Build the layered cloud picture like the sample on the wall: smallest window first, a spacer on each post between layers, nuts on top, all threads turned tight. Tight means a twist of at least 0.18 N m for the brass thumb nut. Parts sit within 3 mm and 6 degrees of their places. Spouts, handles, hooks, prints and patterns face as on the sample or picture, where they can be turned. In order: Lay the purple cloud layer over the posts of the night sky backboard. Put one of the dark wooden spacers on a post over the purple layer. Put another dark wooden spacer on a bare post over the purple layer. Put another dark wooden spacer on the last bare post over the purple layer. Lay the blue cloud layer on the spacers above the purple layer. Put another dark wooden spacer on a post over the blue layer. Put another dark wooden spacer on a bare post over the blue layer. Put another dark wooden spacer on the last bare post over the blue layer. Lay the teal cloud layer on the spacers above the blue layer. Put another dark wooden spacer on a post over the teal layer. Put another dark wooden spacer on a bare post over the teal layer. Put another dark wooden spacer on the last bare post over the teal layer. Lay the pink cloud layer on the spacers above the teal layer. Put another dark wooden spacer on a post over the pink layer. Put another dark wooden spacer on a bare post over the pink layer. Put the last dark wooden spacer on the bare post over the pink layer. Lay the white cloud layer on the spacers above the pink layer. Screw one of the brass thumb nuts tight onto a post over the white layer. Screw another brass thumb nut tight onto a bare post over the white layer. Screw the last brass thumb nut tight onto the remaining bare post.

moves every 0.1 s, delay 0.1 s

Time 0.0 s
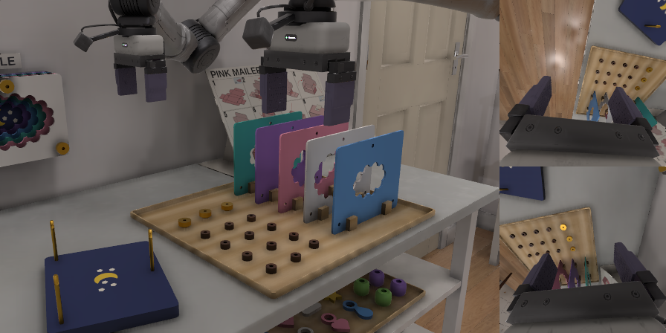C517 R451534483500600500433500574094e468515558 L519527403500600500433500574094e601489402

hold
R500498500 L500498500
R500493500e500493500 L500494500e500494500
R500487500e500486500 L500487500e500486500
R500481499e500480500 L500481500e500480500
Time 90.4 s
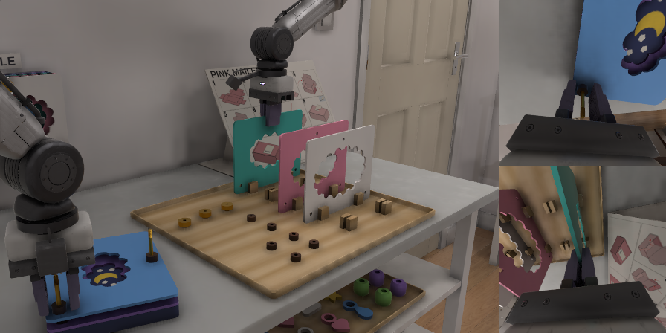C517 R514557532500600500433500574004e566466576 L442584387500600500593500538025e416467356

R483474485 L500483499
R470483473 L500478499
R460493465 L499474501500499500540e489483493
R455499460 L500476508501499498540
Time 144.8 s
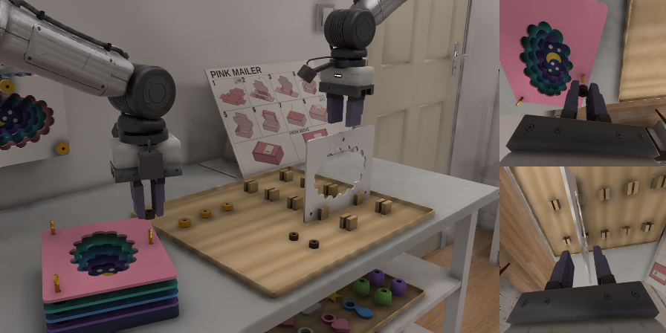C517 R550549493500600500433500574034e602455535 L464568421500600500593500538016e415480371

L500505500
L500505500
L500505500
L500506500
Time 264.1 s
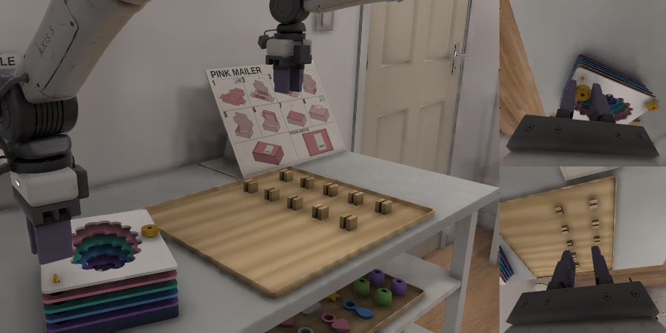C517 R524538528499600500574501568030e592467490 L441567387500600500441500580023e488464350

L500506500
L500505500
L500505500
L500505500
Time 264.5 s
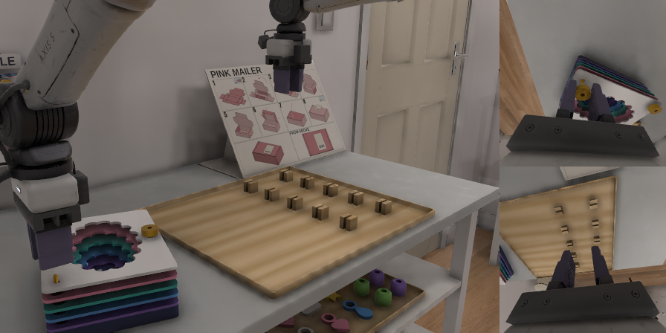C517 R524538528499600500574501568030e592467490 L441569387500600500441500580023e488466351

L500505500
L500505501
L500505500
L500505500
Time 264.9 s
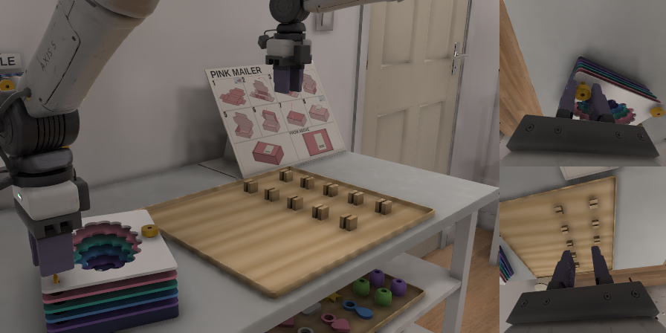C517 R524538528499600500574501568030e592467490 L441571387500600500441500580023e487467352

L500505500
L500505500
L500506500
L500505500
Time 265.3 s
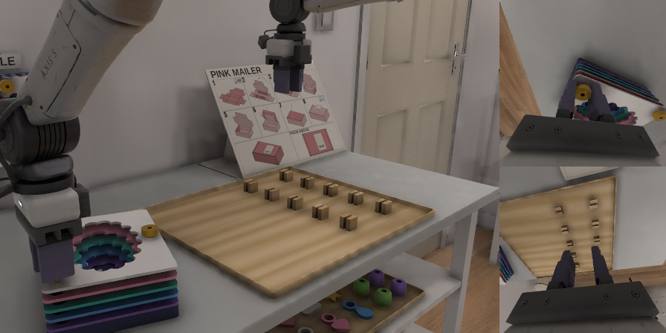C517 R524538528499600500574501568030e592467490 L441573387500600500441500581023e487468353

L500503501
L500500500
hold
hold
hold
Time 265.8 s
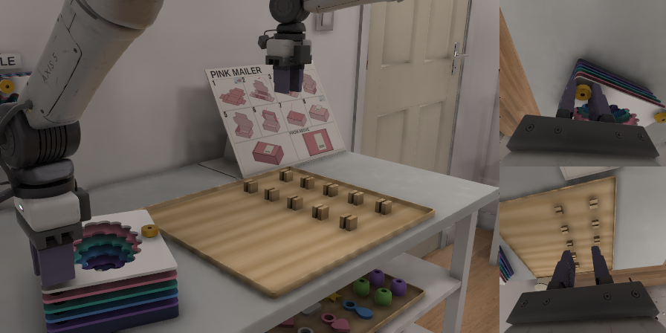C517 R524538528499600500574501568030e592467490 L441574387500600500441500581023e487469353

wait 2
L500500500500511500500
L500500500500524500500
L500500501500539500500
L500500501500549500500
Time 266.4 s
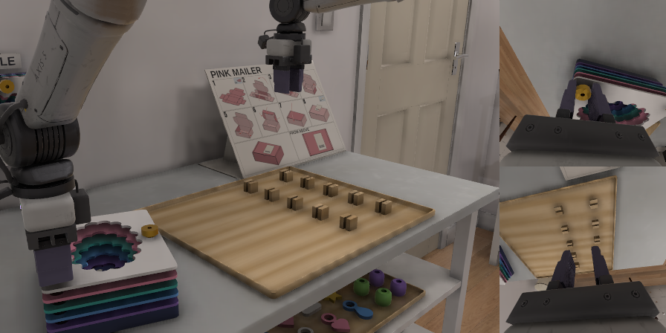C517 R524538528499600500574501568030e592467490 L441574387500600500460500592023e483468351

L500500501500553500500
L500500501500554500500
L500500500500555500500
L500500500500554500500
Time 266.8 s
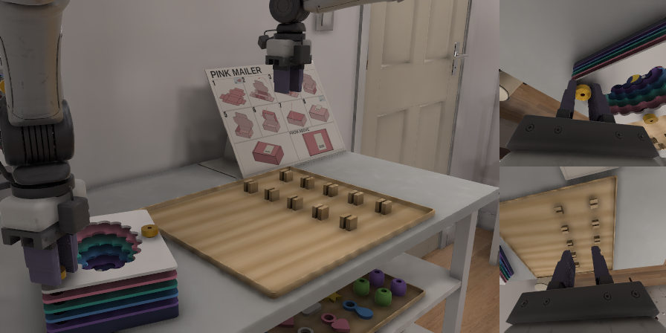C517 R524538528499600500574501568030e592467490 L441574387500600500536500593023e465464343

L500500500500554500500
L500500500500554500500
L500500500500555500500
L500500500500555500500
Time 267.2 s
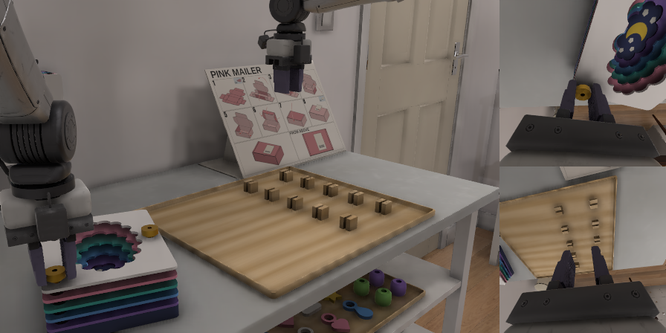C517 R524538528499600500574501568030e592467490 L441574387500600500591500540023e447461341

L500500500500555500500
L500500500500554500500
L500500500500554500500
L500500500500554500500
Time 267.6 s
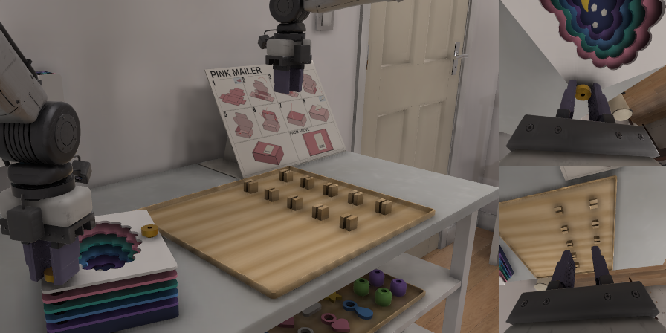C517 R524538528499600500574501568030e592467490 L442574387500600500593500463023e433460343

L500500500500554500500
L500500500500555500500
L500500500500555500500
L500500500500555500500
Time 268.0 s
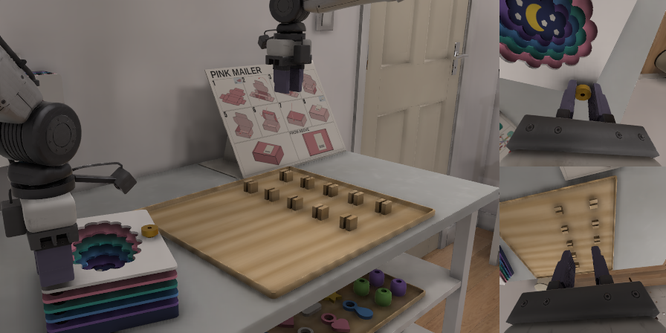C517 R524538528499600500574501568030e592467490 L442574387500600500539500408023e423460346

L500500500500554500500
L500500500500554500500
L500500500500554500500
L500500500500555500500
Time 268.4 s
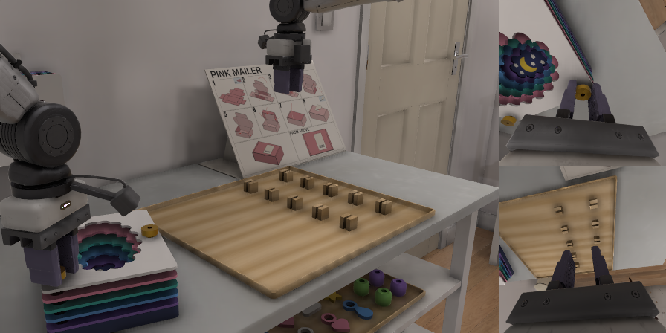C517 R524538528499600500574501568030e592467490 L442574387500600500462500408023e415460350

L500500500500555500500
L500500500500555500500
L500500500500554500500
L500500500500553500500
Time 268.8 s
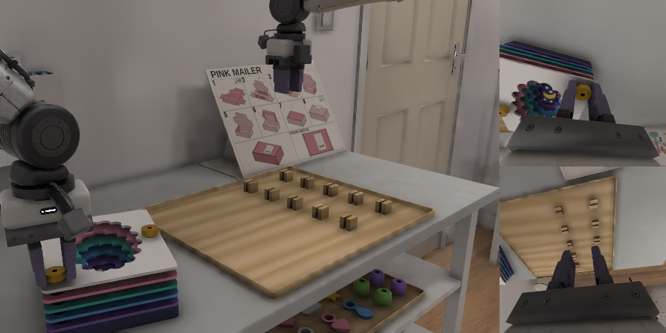C517 R524538528499600500574501568030e592467490 L442575387500600500404500471023e408461355

L500500500500544500500
L500500500500532500513
L500500500500516500500
L500500500500502500500
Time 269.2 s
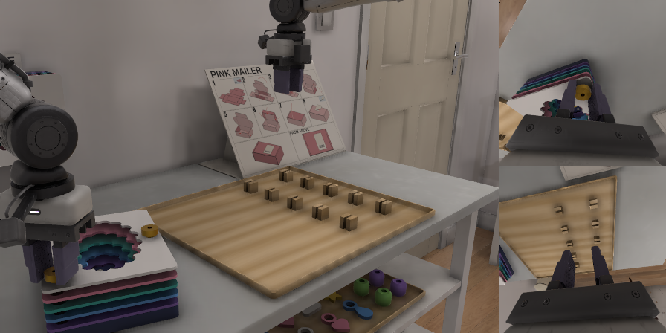C517 R524538528499600500574501568030e592467490 L441575387500600500402500519023e404461359

L500500500500488500500
L500500500500477500500
L500500500500463500500
L500500500500452500500
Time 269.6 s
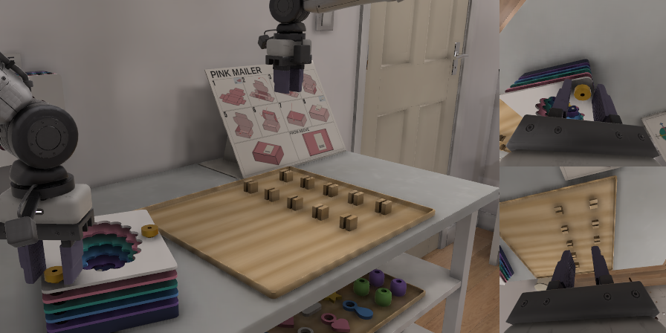C517 R524538528499600500574501568030e592467490 L441575387500600500401500488036e407461357

L500500500500446500500
L500500500500446500500
L500500500500446500500
L500500500500445501500
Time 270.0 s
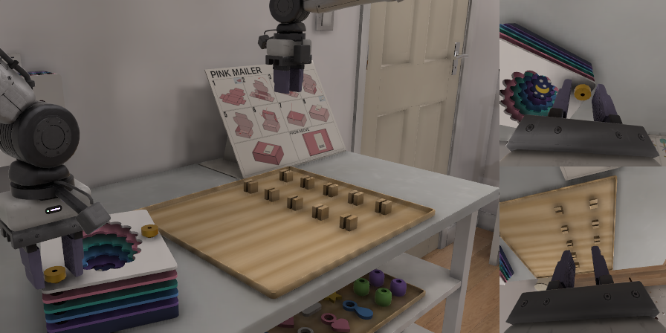C517 R524538528499600500574501568030e592467490 L441575387501600500430500428036e411460353

L500500500500446501500
L501500500500446500500
L500500501500446500500
L500500500500446500500
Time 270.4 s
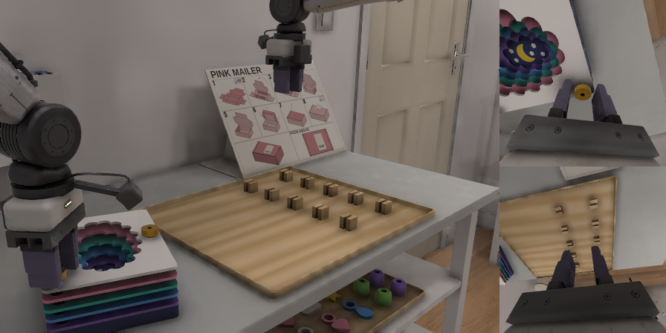C517 R524538528499600500574501568030e592467490 L442575387500600500502500400036e417460349

L500500500500446500500
L500500500500445500500
L500500500500446500500
L501500500500446500500
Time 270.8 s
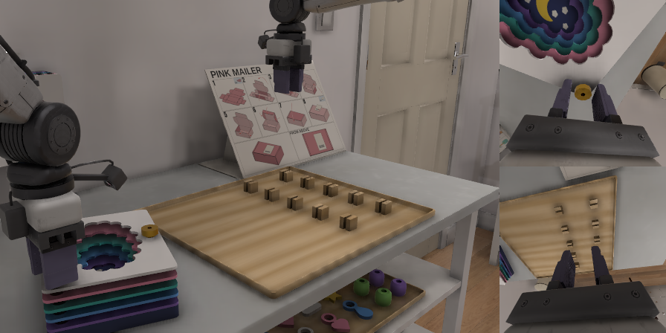C517 R524538528499600500574501568030e592467490 L441575387500600500572500431036e425460345

L500500500500446500500
L500500500500446500500
L500500500500446500500
L500500500500446500500
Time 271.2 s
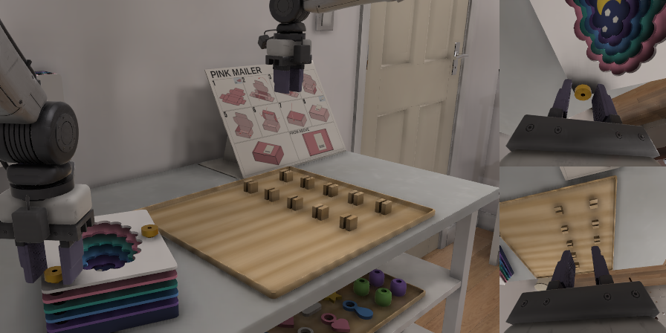C517 R524538528499600500574501568030e592467490 L441575387501600500600499502036e435460342

L500500500500446501500
L500500500499446500500
L501500500500447500500
L500500501500446500500
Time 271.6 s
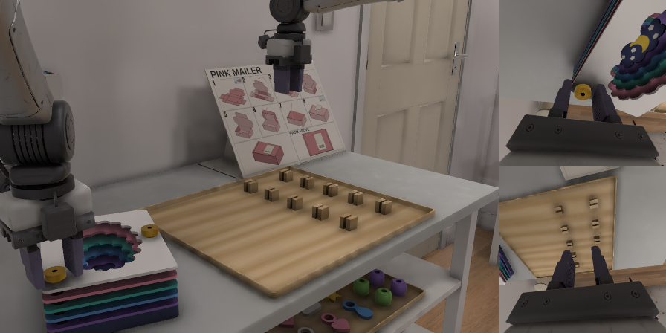C517 R524538528499600500574501568030e592467490 L441574387500600500562500579036e454462341

L500500500500446500500
L500500501500446500500e545508511
L500500500500446501500
L500500500500446501500
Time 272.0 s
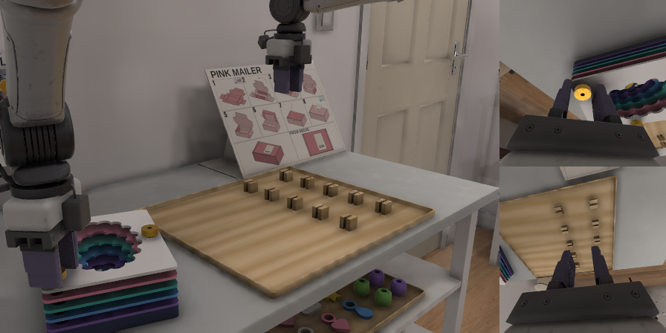C517 R524538528499600500574501568030e592467490 L441574387500600500488500599036e473465346

L501500500500446500500
L500500501500447500500e543513530
L499500501500447500500
L499500501500446500500
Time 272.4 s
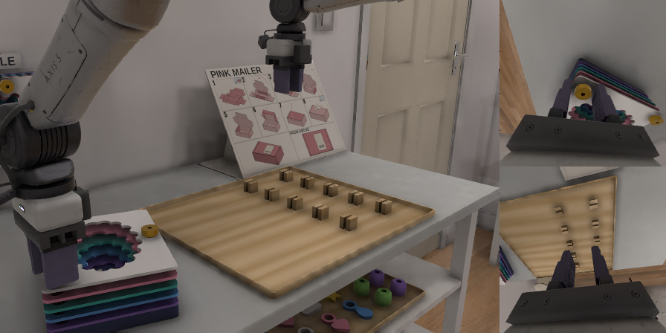C517 R524538528499600500574501568030e592467490 L442574387500600500428500569036e488469354

L500500500499446500500
L500500500499447500500e529515545
L500500500500447500500
L500500500500448500500
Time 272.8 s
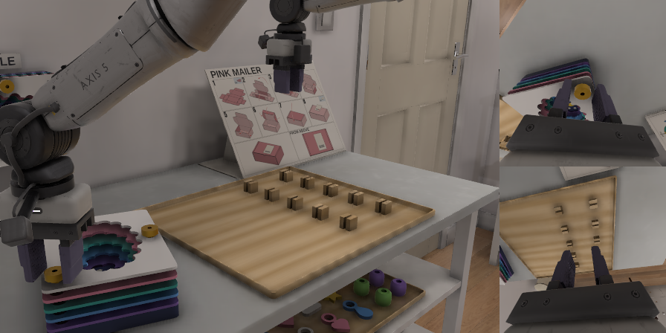C517 R524538528499600500574501568030e592467490 L441574387500600500401500488036e504477377

L500500501500457500500
L500500501499469500464e507509528
L500500499499485500500
hold
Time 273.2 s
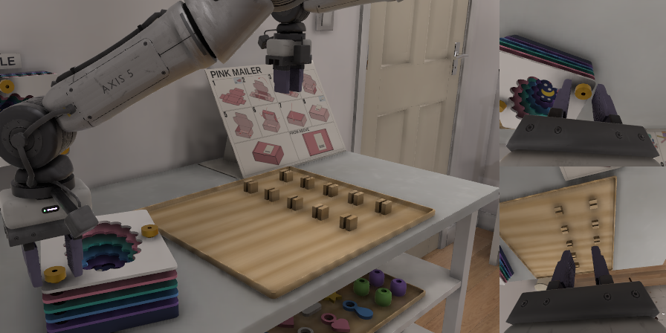C517 R524538528499600500574501568030e592467490 L442574387500600500417500445036e508481389

hold
hold
hold
hold
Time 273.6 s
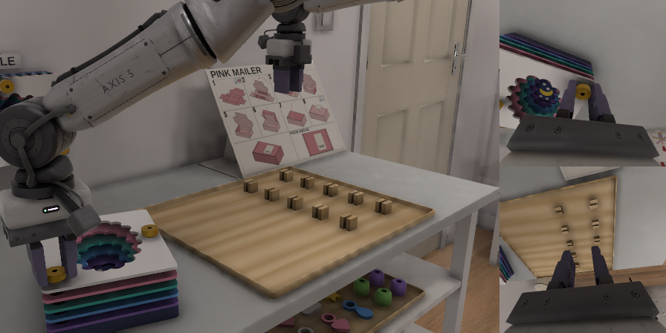C517 R524538528499600500574501568030e592467490 L442574387500600500417500445024e508481389

hold
L500500500500511500500
L500500500500524500500
L499500500500538500500
L499500500500548500500e483486455
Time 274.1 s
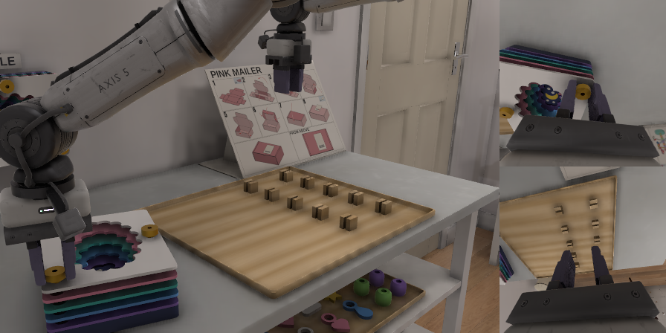C517 R524538528499600500574501568030e592467490 L442574387500600500404500473023e506478382

L499500500500553500500
L500500500500554500500
L500500501500555500500e467484454
L500500501500555500500
